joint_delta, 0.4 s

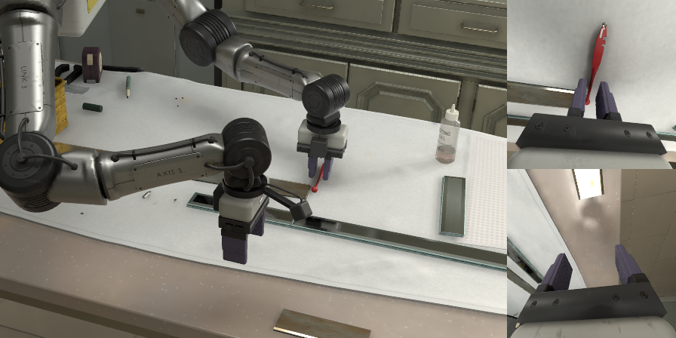R joints 9 54 -5 100 56 -100 26, 428 -495 138, 0 0 -100, -25 -97 0, 71. L joints 41 -16 -37 49 14 -91 118, 551 -85 33, 0 0 -100, 98 -19 0, 19. Torso joints 385. Camera 517 -1604 950, -6 85 -52, 100 8 2

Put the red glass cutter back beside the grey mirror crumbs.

L503492501458497534495500
